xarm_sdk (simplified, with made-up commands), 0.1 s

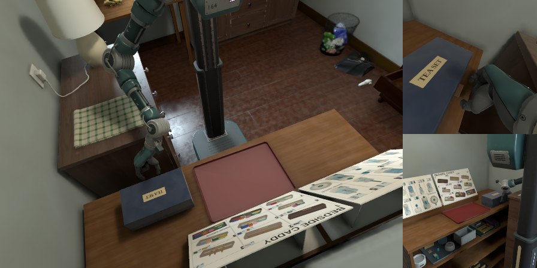R 403 -453 67, 33 1 -94, 2 -100 0, 32, tips 15 14 124, 15 79 125, 6 43 68, -10 42 59, -22 41 54. Base. Camera 884 -289 902, -58 10 -81, 33 94 -11
arm.set_servo_cartesian([403.2, -453.5, 66.6, 180.0, -19.2, 1.2])
arm.set_gripper_position(285)
arm.move_thumb(15.3, 13.9, 124.1)
arm.move_index(15.2, 79.1, 125.5)
arm.move_middle(6.4, 42.9, 68.1)
arm.move_ring(-10.0, 41.8, 59.4)
arm.move_little(-22.0, 40.6, 53.6)
base.move(0.0, 0.0, 0.0)

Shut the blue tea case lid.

arm.set_servo_cartesian([388.3, -452.9, 116.3, 180.0, -19.2, 1.3])
arm.set_gripper_position(294)
arm.move_thumb(15.4, 13.1, 124.1)
arm.move_index(15.3, 79.9, 125.5)
arm.move_middle(6.4, 43.3, 72.1)
arm.move_ring(-10.0, 41.5, 63.5)
arm.move_little(-20.9, 39.3, 57.5)
